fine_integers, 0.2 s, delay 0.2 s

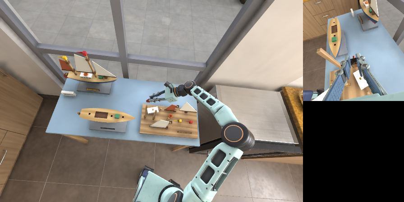R 505 348 227, -27 68 -68, 93 37 0, 18. Base. Camera 102 232 1076, 41 12 -91, 45 -89 8
50473,34796,22732,-13452,-19813,-5893,1830,0,0,0

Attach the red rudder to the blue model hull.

46460,43853,24718,-13293,-19771,-5886,84,5,-17,0
